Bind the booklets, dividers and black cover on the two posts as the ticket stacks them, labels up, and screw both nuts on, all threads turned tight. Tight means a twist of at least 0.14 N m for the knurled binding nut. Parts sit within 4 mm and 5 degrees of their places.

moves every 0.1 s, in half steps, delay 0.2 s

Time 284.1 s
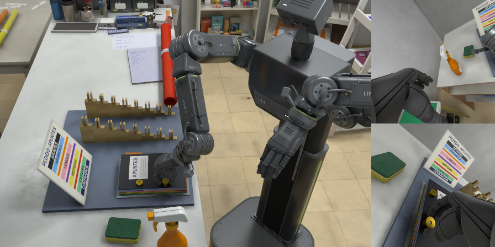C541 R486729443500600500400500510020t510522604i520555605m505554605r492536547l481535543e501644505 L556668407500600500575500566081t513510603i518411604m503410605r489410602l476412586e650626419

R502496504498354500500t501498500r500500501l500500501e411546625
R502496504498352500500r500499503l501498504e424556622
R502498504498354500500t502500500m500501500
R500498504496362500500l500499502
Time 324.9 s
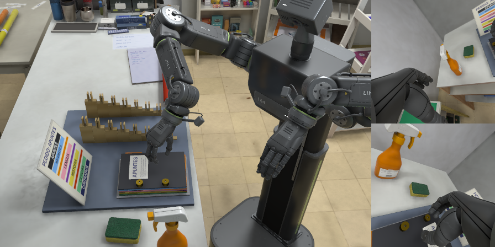C541 R488703449500600499425499434033t513517604i520562605m505562605r492534555l482533550e489639537 L556668407500600500575500566081t513510603i518411604m503410605r489410602l476412586e650626419

R553460518502500498500
R531478513
R515488507
hold
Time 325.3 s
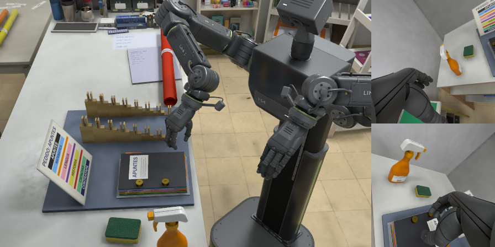C541 R499694452500600499425499434033t513517604i520562605m505562605r492534555l482533550e491634538 L556668407500600500575500566081t513510603i518411604m503410605r489410602l476412586e650626419

hold
hold
hold
hold
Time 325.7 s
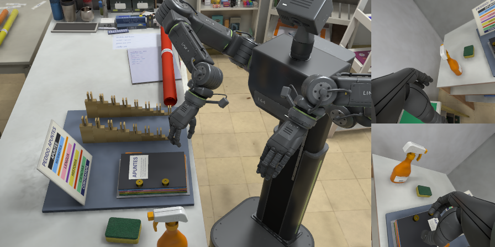C541 R501693453500600500425500434033t513517604i520562605m505562605r492534555l482533550e492634538 L556668407500600500575500566081t513510603i518411604m503410605r489410602l476412586e650626419

R502500500
hold
hold
hold
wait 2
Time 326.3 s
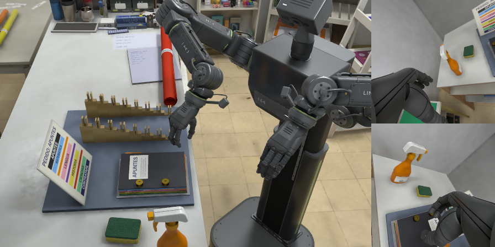C541 R501693452500600500425500434033t513517604i520562605m505562605r492534555l482533550e492634538 L556668407500600500575500566081t513510603i518411604m503410605r489410602l476412586e650626419

hold
hold
hold
hold
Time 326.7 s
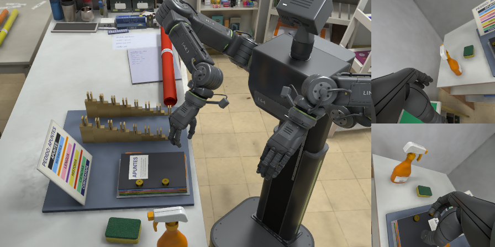C541 R501693452500600500425500434033t513517604i520562605m505562605r492534555l482533550e492634538 L556668407500600500575500566081t513510603i518411604m503410605r489410602l476412586e650626419

hold
hold
hold
hold
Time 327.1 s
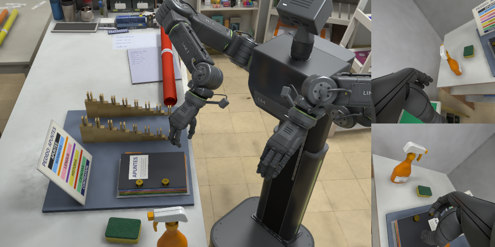C541 R501693452500600500425500434033t513517604i520562605m505562605r492534555l482533550e492634538 L556668407500600500575500566081t513510603i518411604m503410605r489410602l476412586e650626419

done
